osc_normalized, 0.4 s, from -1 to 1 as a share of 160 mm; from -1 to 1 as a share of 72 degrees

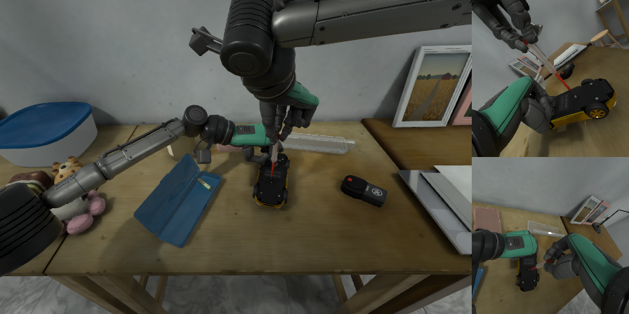R 552 -40 181, 3 0 -100, 79 -61 2, 3, tips 15 38 124, 24 56 125, 6 57 125, -10 43 56, -22 42 51. L 614 -48 51, 7 -47 -88, -9 88 -47, 0, tips 21 -44 80, 17 -50 125, 6 -44 74, -10 -40 66, -22 -38 60. Base. Head 5 25. Camera 222 8 419, 74 7 -67, 8 -100 -2

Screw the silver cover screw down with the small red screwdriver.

[-0.011, -0.010, -0.002, 0.000, 0.000, 0.650, 1.00, 0.000, 0.000, 0.000, 0.000, 0.000, 0.000, 0.000, 0.000, 0.000, 0.000, 0.000, 0.000, 0.000, 0.000, 0.000, 0.000, 0.000, 0.000, 0.000, 0.000, 0.000, 1.00, 0.000, 0.000, 0.000, 0.000, 0.000, 0.000, 0.000, 0.000, 0.000, 0.000, 0.000, 0.000, 0.000, 0.000, 0.000, 0.000, 0.000, 0.000, 0.000, 0.000]
